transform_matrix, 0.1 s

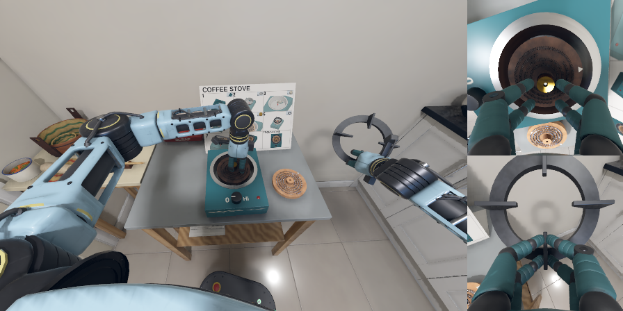R 579 -321 149, 81 -13 -58, -16 -99 0, 0, tips 18 -7 130, 19 8 130, -19 8 130, -19 -7 130. L 492 90 97, 1 0 -100, 100 5 1, 32, tips 18 24 131, 19 -24 131, -19 -24 131, -19 24 131. Base. Head 14 48. Camera 131 18 560, 65 16 -74, 24 -97 0
right matrix: 0.572 -0.157 0.805 0.579 -0.094 -0.988 -0.126 -0.321 0.815 -0.003 -0.579 0.149; gripper: 0.000; thumb: 0.018 -0.007 0.130; index: 0.019 0.008 0.130; middle: -0.019 0.008 0.130; ring: -0.019 -0.007 0.130
left matrix: -0.047 0.999 0.005 0.492 0.999 0.047 -0.004 0.090 -0.005 0.005 -1.000 0.097; gripper: 0.032; thumb: 0.018 0.024 0.131; index: 0.019 -0.024 0.131; middle: -0.019 -0.024 0.131; ring: -0.019 0.024 0.131
base: 0.000 0.000 0.000
head: 0.245 0.837

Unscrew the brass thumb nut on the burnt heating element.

right matrix: 0.566 -0.157 0.809 0.579 -0.093 -0.988 -0.127 -0.321 0.819 -0.003 -0.574 0.150; thumb: 0.018 0.022 0.111; index: 0.019 -0.036 0.084; middle: -0.019 -0.035 0.089; ring: -0.019 0.036 0.090
left matrix: 0.596 0.803 0.001 0.480 0.803 -0.596 -0.006 0.094 -0.004 0.004 -1.000 0.097; thumb: 0.019 0.024 0.130; middle: -0.019 -0.023 0.131; ring: -0.019 0.023 0.131
